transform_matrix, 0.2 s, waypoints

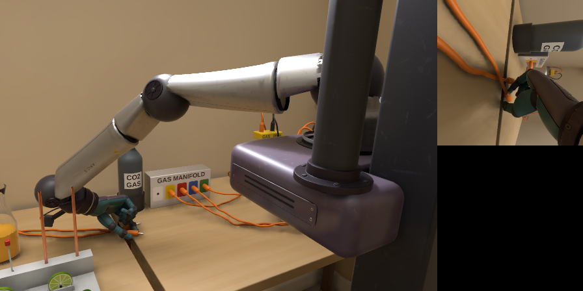R 503 239 792, -43 -56 -71, 77 -63 3, 11, tips 15 28 124, 15 66 126, 6 44 74, -10 40 66, -21 39 60. Base. Camera -303 462 1253, 83 -50 -25, -51 -86 4
matrix: 0.467 0.773 -0.429 0.503 0.533 -0.633 -0.562 0.239 -0.706 0.034 -0.708 0.792; gripper: 0.011; thumb: 0.015 0.028 0.124; index: 0.015 0.066 0.126; middle: 0.006 0.044 0.074; ring: -0.010 0.040 0.066; little: -0.021 0.039 0.060
base: 0.000 0.000 0.000

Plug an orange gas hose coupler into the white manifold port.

matrix: 0.467 0.773 -0.429 0.503 0.534 -0.633 -0.561 0.238 -0.705 0.033 -0.708 0.792; gripper: 0.004; thumb: 0.015 0.033 0.124; index: 0.016 0.060 0.126; little: -0.021 0.039 0.059
